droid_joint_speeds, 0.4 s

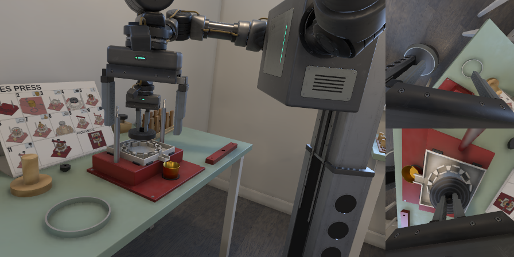R joints 95 8 -113 89 -68 5 -99, 529 -81 912, 0 0 -100, 100 1 0, 15. L joints 128 52 -128 124 -72 15 -120, 430 372 1056, 0 0 -100, 99 -11 0, 110. Torso joints 775. Base. Camera 339 797 1174, 1 -96 -27, -100 -4 9

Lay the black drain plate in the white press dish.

[-0.11, -0.05, -0.06, -0.09, 0.05, -0.07, -0.05, 1.00, 0.00, 0.01, 0.00, 0.00, 0.00, 0.00, -0.01, 0.00, 0.000, 0.000, 0.000, 0.000]
